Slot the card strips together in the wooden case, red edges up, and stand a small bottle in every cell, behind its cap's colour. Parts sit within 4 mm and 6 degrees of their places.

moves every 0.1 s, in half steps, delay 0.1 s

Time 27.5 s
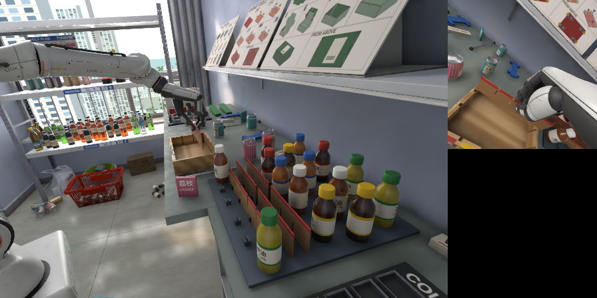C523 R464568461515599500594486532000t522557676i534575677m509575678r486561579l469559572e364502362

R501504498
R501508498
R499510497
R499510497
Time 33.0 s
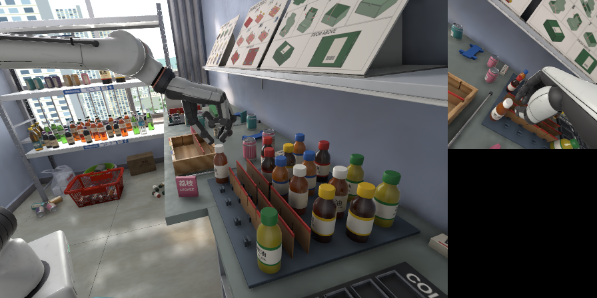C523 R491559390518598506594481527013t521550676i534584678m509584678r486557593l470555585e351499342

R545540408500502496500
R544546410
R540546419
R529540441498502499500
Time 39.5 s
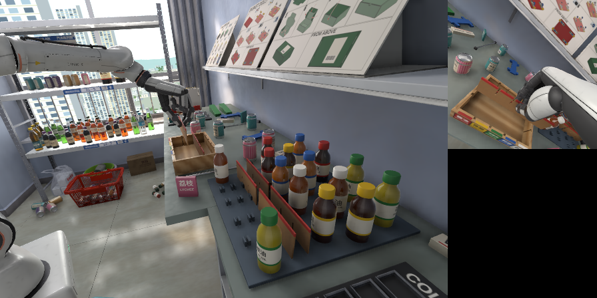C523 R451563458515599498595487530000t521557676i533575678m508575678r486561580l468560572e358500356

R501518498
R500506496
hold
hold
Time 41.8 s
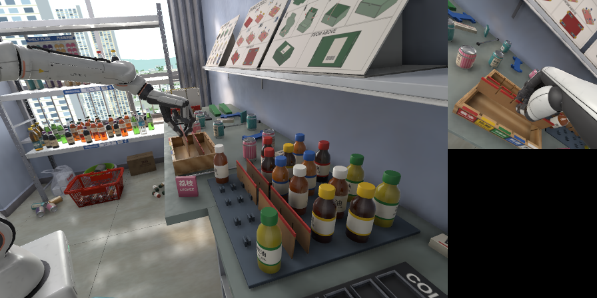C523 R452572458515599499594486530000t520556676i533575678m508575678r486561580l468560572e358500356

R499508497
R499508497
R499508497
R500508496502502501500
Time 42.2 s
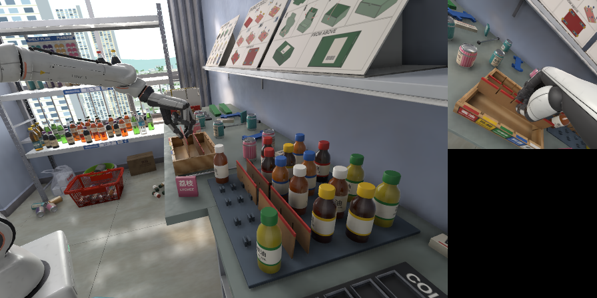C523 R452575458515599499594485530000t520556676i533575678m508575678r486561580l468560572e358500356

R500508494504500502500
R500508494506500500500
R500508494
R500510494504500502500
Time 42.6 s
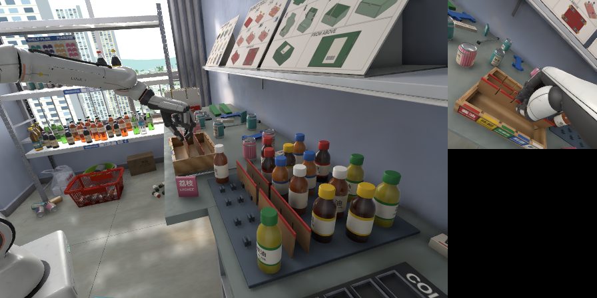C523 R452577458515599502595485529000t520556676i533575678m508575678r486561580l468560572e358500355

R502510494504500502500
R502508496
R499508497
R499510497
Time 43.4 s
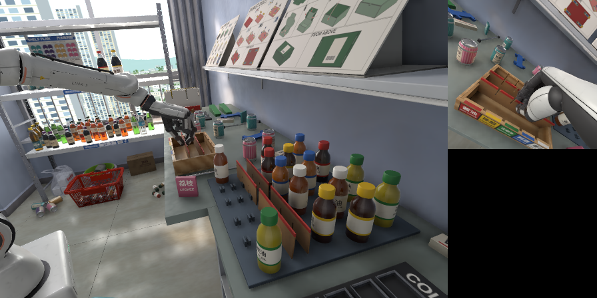C523 R452582457514599504595485529000t520556676i533575678m508575678r486561580l468560572e358500355

R502510496
R501510498
R499510497
hold
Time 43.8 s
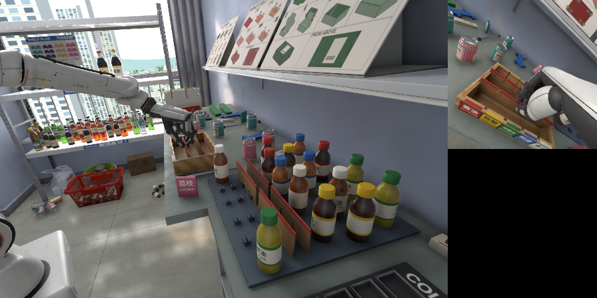C523 R452584457514599504595485529000t520556676i533575678m508575678r486561580l468560572e359500356

hold
Rt501519493i499491496m500491495
R502500496t500508497i499496498m500496498
Rt500499500i499500500m499500500
R499498497i499501500m499501500
R499490497t500499500i500502500m500502500
R499480497t500498500i500502500m500502500
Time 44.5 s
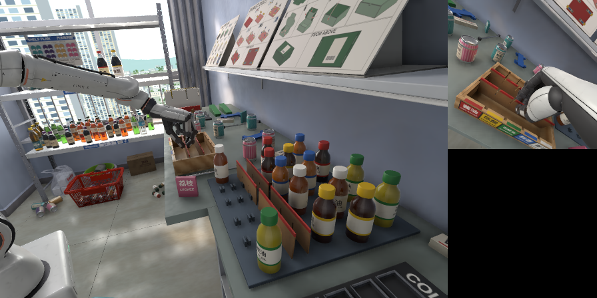C523 R452584457514599504595485529001t520554676i533577678m508577678r486561580l468560572e358500356

R501472498t500496500i500505500m500505500r500500501l500500501
R499470497t500495500i500505500m500506500r500500504l500500504
R502466494t501497500i501504500r500497508l501497507
R507462488m501502500r500498505l502495506
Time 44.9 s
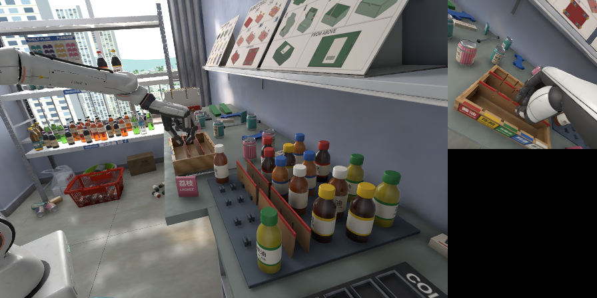C523 R452578457514599504595485529011t520550676i533582678m508582678r486561583l468559575e358500354

R518464466i501501500r500496506l502497505
R531466446r500497505l501498504
R544466425496500498500l501500503
R550466415494500498500r500500503l500500502
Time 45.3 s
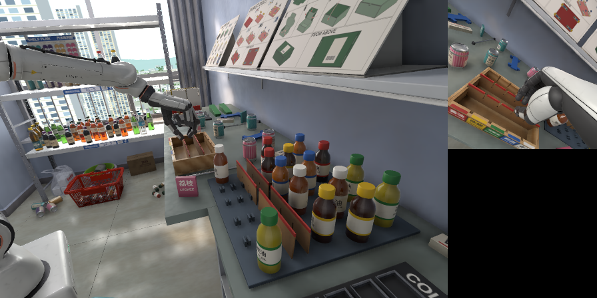C523 R457571449514599504595485529012t521549676i534583678m509583678r486556591l470555582e356499349

R555466410491500496500r500501502l500501502
R555466410490500494500r500501502
R554466412490502494500
R555466410488502493500
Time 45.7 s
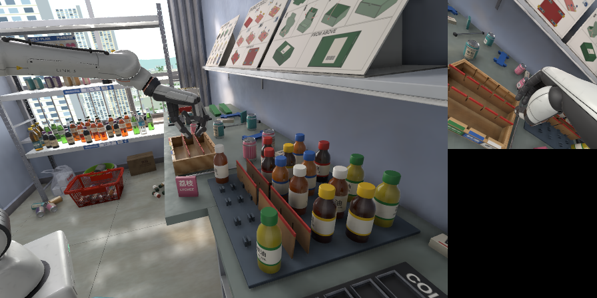C523 R469564430517598498594484530012t521549676i534583678m509583678r486557594l469556585e353499345

R556470413486502492500
R556474413486502492500
R558480412485502494500
R561486410486502492500
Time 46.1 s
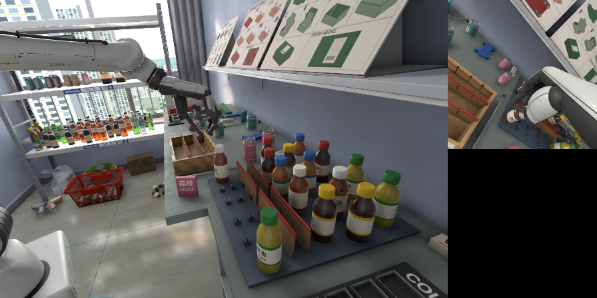C523 R482558410522597489594483531013t521549676i534583678m509583678r486557594l469556585e353499344

R564502414486502492500
R562518418488502493500
R564536423490502494500
R564550425490502494500
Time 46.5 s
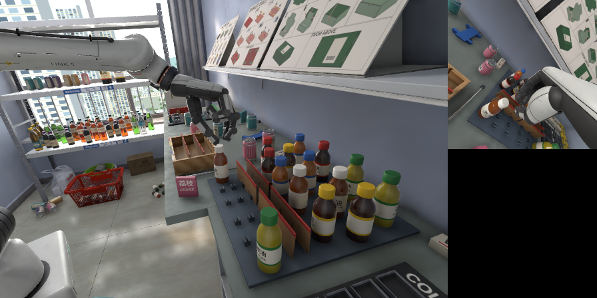C523 R496559391526595480593482532013t521549676i534583678m509583678r486557594l469556585e357499345

R558558433
R553556440495500496500
R541546454
R526534469
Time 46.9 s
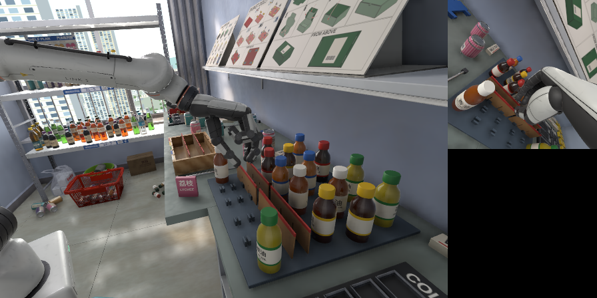C523 R509571377527593476593481532013t521549676i534583678m509583678r486557594l469556585e365500347

R510516487
hold
R497500501
hold
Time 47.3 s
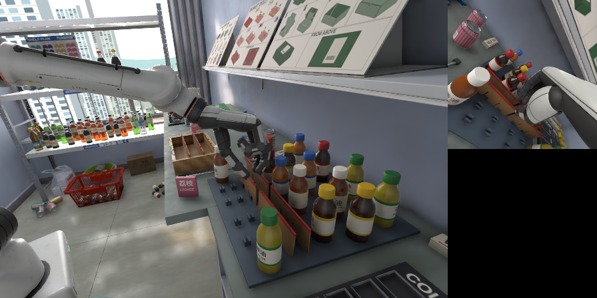C523 R511574374528593475593481532013t521549676i534583678m509583678r486557594l469556585e366500347

hold
hold
hold
R497500501
hold
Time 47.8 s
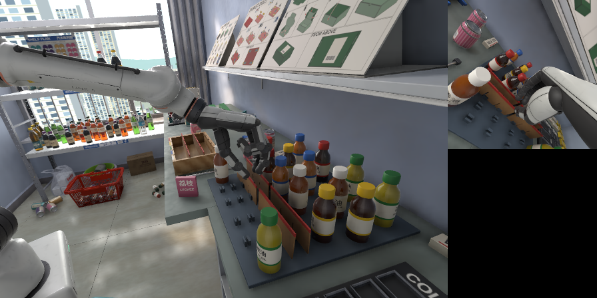C523 R511575374528593475593480532013t521549676i534583678m509583678r486557594l469556585e366500347

hold
hold
R498512499503500499500
R498526499503498497500
R498532499
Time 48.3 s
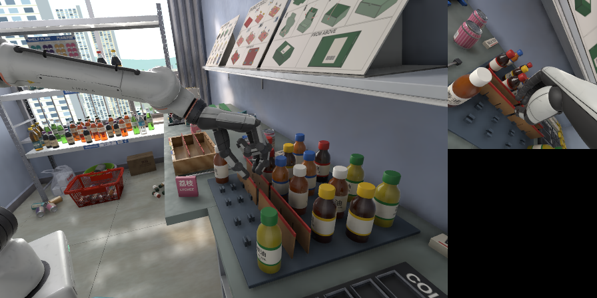C523 R511577374529593476593480532013t521549676i534583678m509583678r486557594l469556585e366500346

R498528499
R500526500
R500524500
R498514499
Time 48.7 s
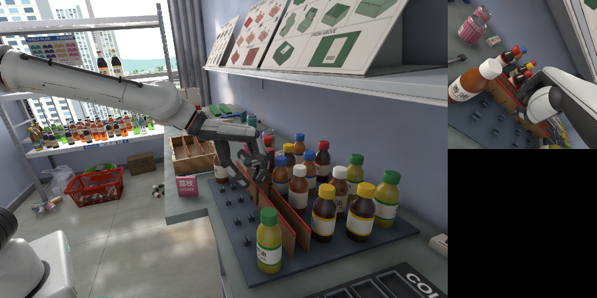C523 R511583375529593477592479533013t521549676i534583678m509583678r486557594l469556585e367500347

hold
hold
hold
Rt500501500i500499500m500498500
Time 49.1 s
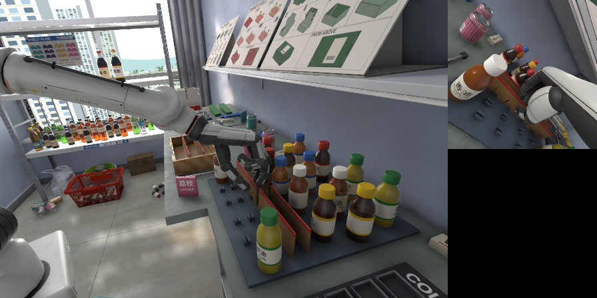C523 R511584375529593477592479533013t521549676i534583678m509583678r486557594l469556585e367500347

Rt500503500i500496500m500495500
hold
Rt500503500i500496500m500495500
Rt500503500i500496500m500495500
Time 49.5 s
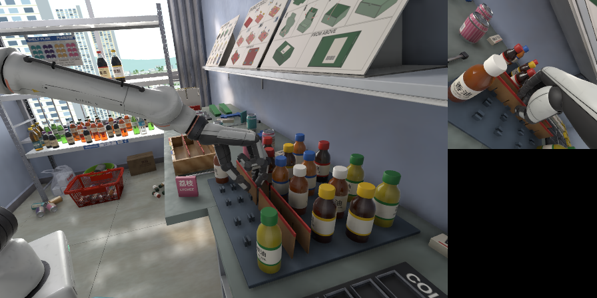C523 R511584375530593477592479533006t521552676i534579678m509579678r486557594l469556585e367500347

Rt500503500i500496500m500495500
Rt500503500i500496500
Rt500504499i499499500m500498499r500500499
Rt501513495i498495497m499494496r500500496l501500497
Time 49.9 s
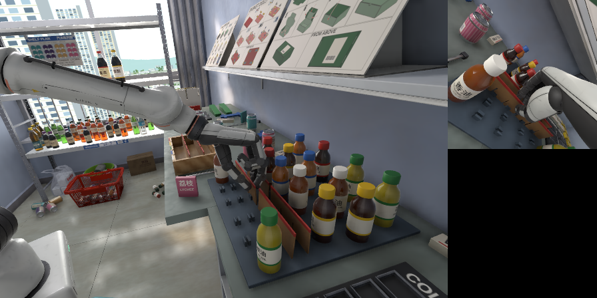C523 R511584375529593477592479533000t521554677i534576678m509575678r486557594l469556585e367500347

Rt502522492i497491496m499490494l501501496
Rt503522491i498490496m499489494r500500496
Rt503522492i498490496r500500496l501501496
R498496499r500500496
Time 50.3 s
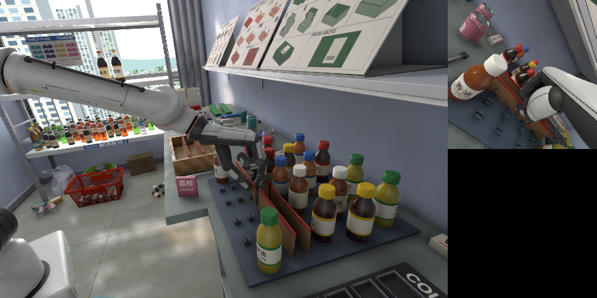C523 R511584375529593477592479533000t521556675i534575677m509575677r486557589l470557581e367500347

R498488499r500501496l501501497
R500478500r500501496l500501497
R500468500
R497458501m499489494r499501496l500501497
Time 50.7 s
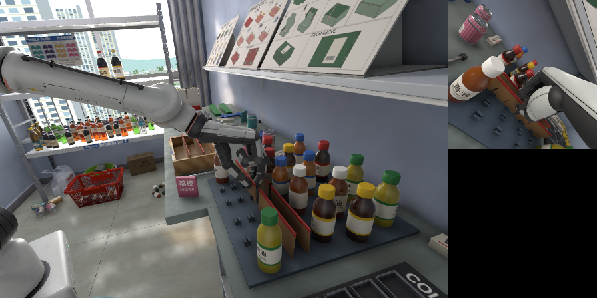C523 R511582375529593477592479533000t521556676i534575677m509575677r486558584l470558576e367500347

R496442505
R494428510r499501497l500501497
R493424512r500502498
R493424512
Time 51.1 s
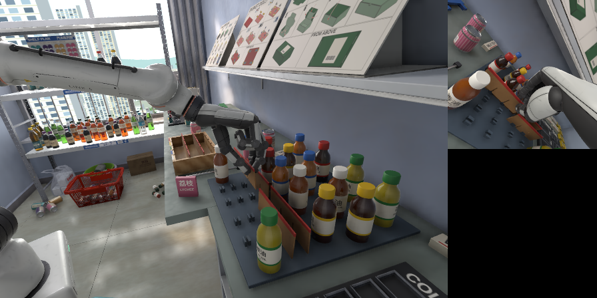C523 R510569376530593477592479533000t521556676i534575677m509575677r486559580l469559573e364500346

R491438522500498500500
R486456540500494500500
R480472563498482499500
R473482580498472499500
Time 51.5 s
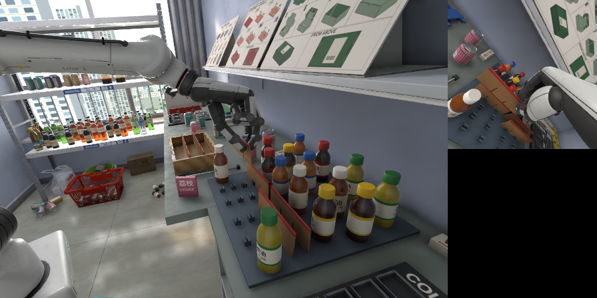C523 R508557383531593478591479536000t521556676i534575677m509574677r486560579l469559572e362499346

R469490585498468499500
R467496579498466499500
R467498575499464502500
R468500571499462502500
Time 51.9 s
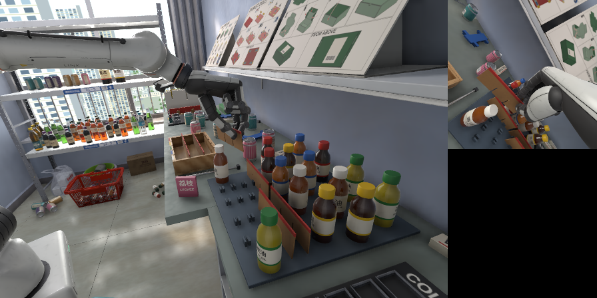C523 R502555401536592483579480558000t521556676i534575677m509574677r486560579l469559572e361499347

R468500567500462500500
R469502565500464500500
R468502561500464500500
R471502559501464503500
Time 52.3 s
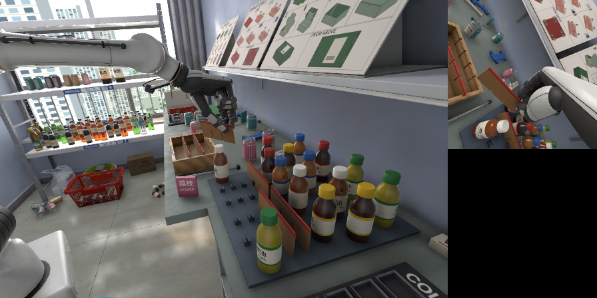C523 R495555417540591491561481577000t521556676i534575677m509575677r486560579l469559572e361499347

R470502557501464503500
R470502557500464500500
R472504558500464500500
R471502559499464502500
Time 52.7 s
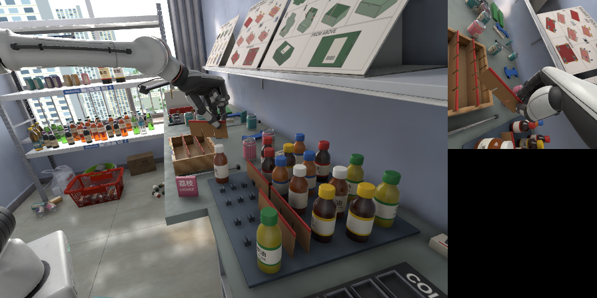C523 R489556430541591500538483591000t521556676i534575677m509574677r486560579l469559572e364500349

R471504559499464502500
R469504559499464502500
R471504559499464502500
R470502563499464502500
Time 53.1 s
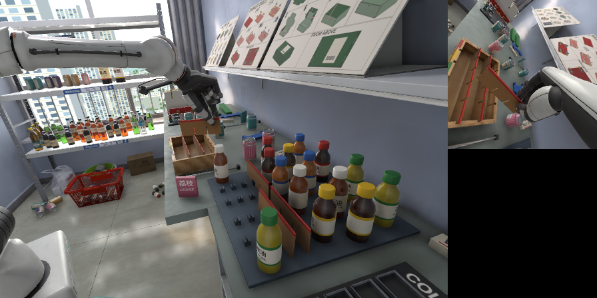C523 R482557444539592509512485598000t521556676i534575677m509574677r486560579l469559572e369501353

R468504567500464500500
R465504570500464500500
R462506577499464502500
R462506582499466502500
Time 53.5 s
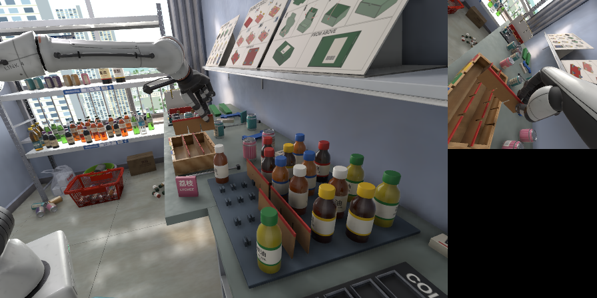C523 R475557460536592518485487598000t521556676i534575677m509574677r486560579l469559572e376505360

R460508585499470502500
R462508582500478500500
R470510561500488500500
R479514539
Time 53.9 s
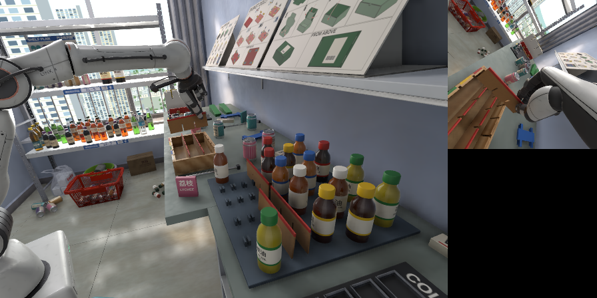C523 R466559478532592523467489594000t521556676i534575677m509574677r486560579l469559572e382509369

R491524516
R497530503
R499518497
hold
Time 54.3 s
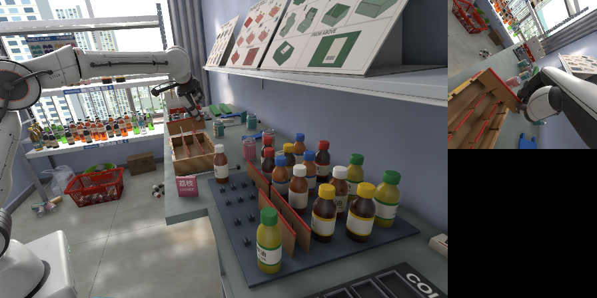C523 R464565482531592523466488593000t521556676i534575677m509574677r486560579l469559572e382509370

hold
hold
R501500498
hold
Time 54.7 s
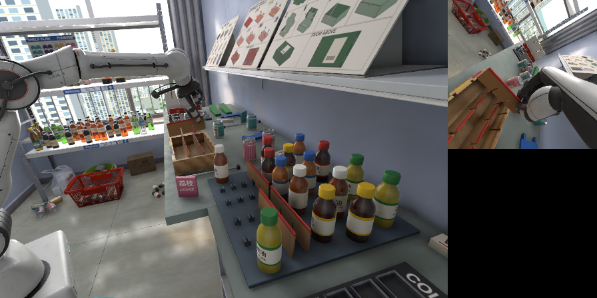C523 R464565482531592523466488593000t521556676i534575677m509574677r486560579l469559572e382509370

hold
R500498496
hold
hold
hold
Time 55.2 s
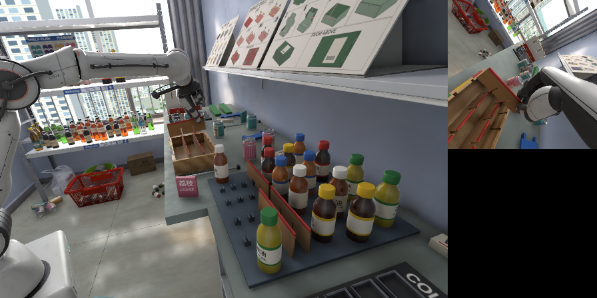C523 R465565481531592523466488593000t521556676i534575677m509574677r486560579l469559572e382509369

R501500498502498501500
R502504496504496502500
R502506494
R502506496501498503500
R501506498
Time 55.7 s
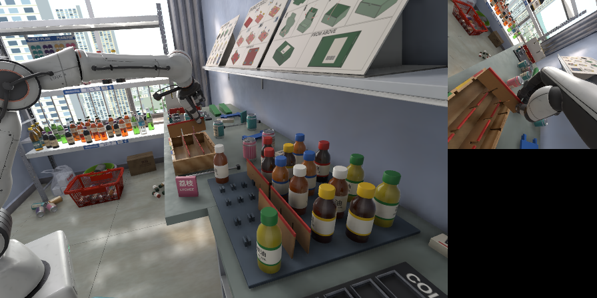C523 R465566481530592525464486592000t521556676i534575677m509574677r486560579l469559572e383510369

R501508498
R499508497
R499510497
R499510497
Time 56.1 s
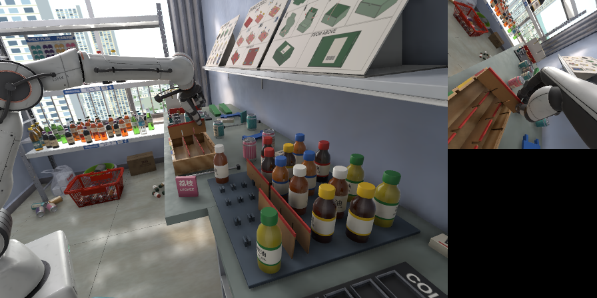C523 R465569481529592525464486592000t521556676i534575677m509574677r486560579l469559572e384510370

R499508497
R499508497
R496508498
R494508498t501521492i498491497m499489495r499502500
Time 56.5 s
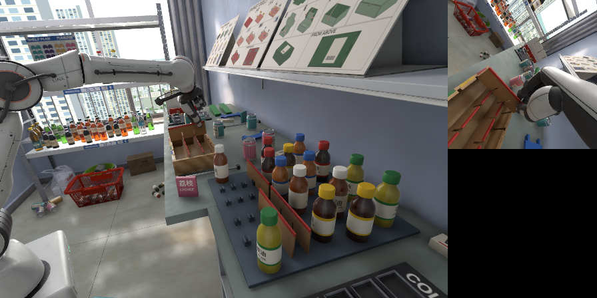C523 R465571481529592525464486592000t521556676i534575677m509574677r486560579l469559572e383510370

R494506498
R499506497
R501508498
R503510499498500504500
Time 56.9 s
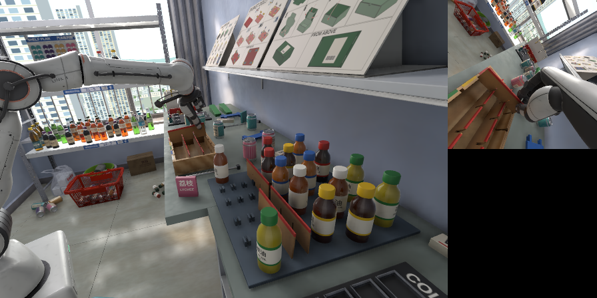C523 R464573481529592525464486592000t521556676i534575678m510574678r485561580l469559572e383510370

R503510499498500506500
R505508498498500506500
R504506500498500504500
R503508499500500504500
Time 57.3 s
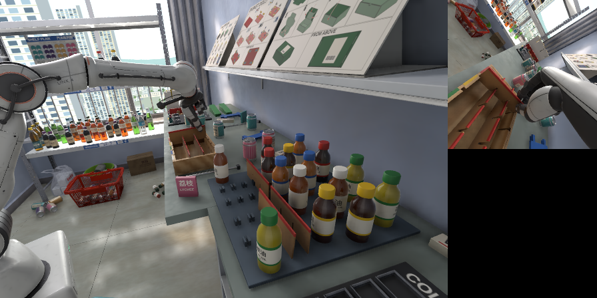C523 R465575481526594524465486592000t521556676i534575678m510574678r485561580l469559572e386512371

R501510498
R501508498
R498510499
R499510497
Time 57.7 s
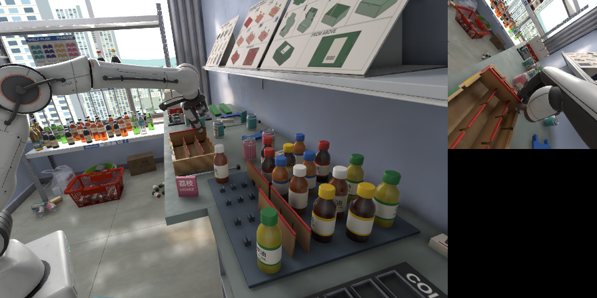C523 R466578481524594524465485592000t521556676i534575678m510574678r485561580l469559572e387512372

R499510497
R499508497
R498510499
R501510498
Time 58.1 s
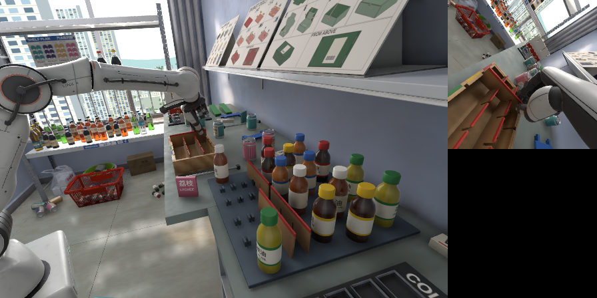C523 R466580481524594524465485592000t521556676i534575678m510574678r485561580l469559572e387512372

R501510498
R499508497
R499508497
R499510497
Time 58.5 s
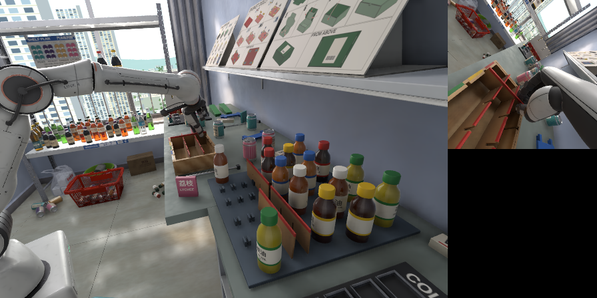C523 R466583481524594524465486592000t521556676i534575678m510574678r485561580l469559572e387512372

R499510497
R499510497
hold
R499508497
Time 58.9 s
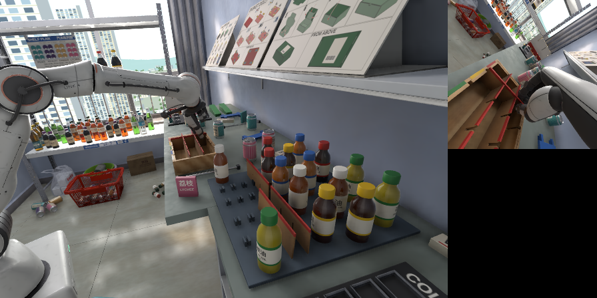C523 R466584481524594524465485592000t521556676i534575678m510574678r485561580l469559572e387512372

R499498497
hold
hold
hold
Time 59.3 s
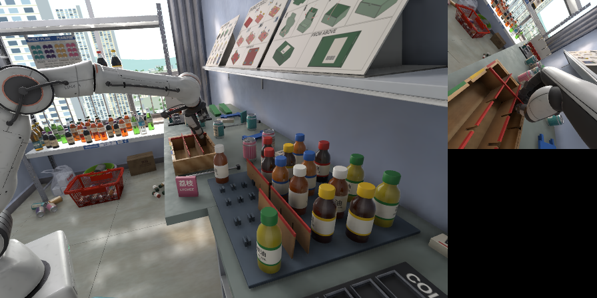C523 R466584481524594524465485593000t522556676i534575678m510575678r485561580l469559572e387513372

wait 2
R498498499t501514495i499494497m499492496
R498496499t500503499i500499499m500498499
Rt500499500i500501500m500501500
R499496497t500499500i500502500m500502500
R499488497t500499500i500502500m500502500
R499478497t500498500i500503500m500502500
R499470497t500495500i500506500m500507500r500499502l500499502
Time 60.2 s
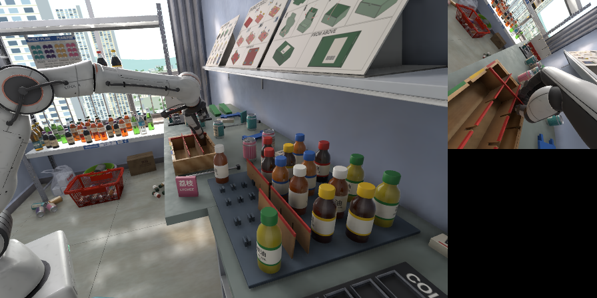C523 R466583481524594524465485592002t522554676i534578677m510577678r485561580l469559572e387512372

R499470497r500497508l501496504
R502468494t500498501m499504500r500498505l500499506
R505464487r501496506l501499504
R517468464500502500500r501497505l500501505
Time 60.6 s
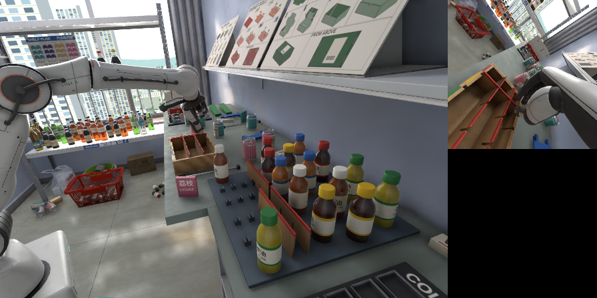C523 R466576481524594524465485592013t522549677i534583677m509584678r486559586l469557577e386512371

R528472442499504502500
R541474422501512503500r500500503l500500502
R548476410503522503500r499501502l501500502
R551474402504528506500r499501502
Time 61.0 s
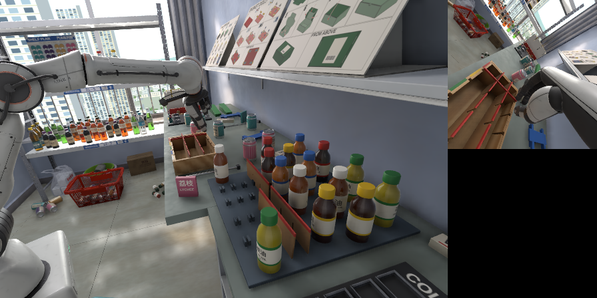C523 R473571467525594523471484594012t522550677i534583677m509584678r486556591l469557581e385509364

R551476402504532506500r500501502l500499502
R549478408504534506500l500499501
R545478413502536505500
R544480414502536505500l501499501
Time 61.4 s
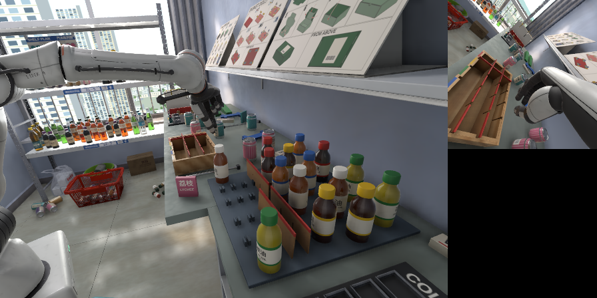C523 R484566447526594521495479598012t522550677i534583677m509584678r486557593l469556584e381505356

R541482417502536505500
R539482421502536505500
R538482425504536506500
R535484426504536506500
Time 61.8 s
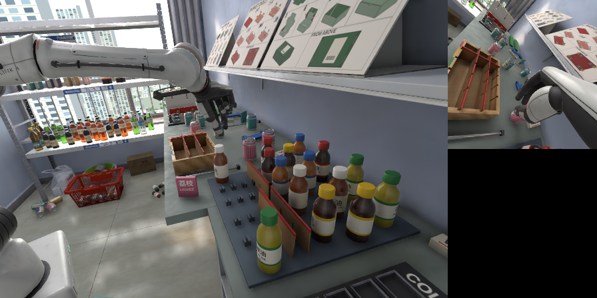C523 R493562429526595517523477595012t522550677i534583677m509584678r486557594l470555584e377503351

R533488425502536505500
R529490425503536503500
R527492425503536503500
R525494424502536505500
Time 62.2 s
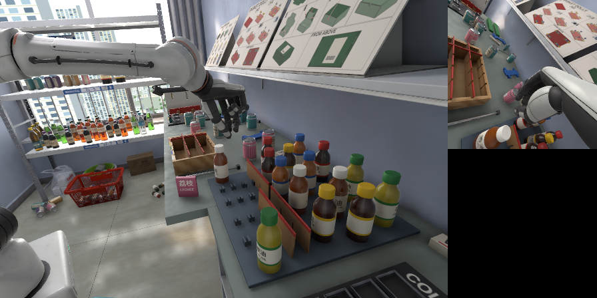C523 R501560413525596514548475584012t522550677i534583677m509584678r486557594l470555584e372502347

R524498421502536505500
R520502420503536503500
R517504416502536505500
R517506412502536505500
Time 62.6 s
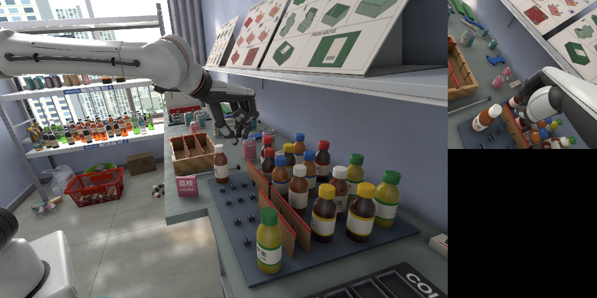C523 R506560395524596511570475567012t522550677i534583677m509584678r486557594l470555584e369501345

R519510408502536505500
R518514404502536505500
R520516400502534505500
R522522394502532505500
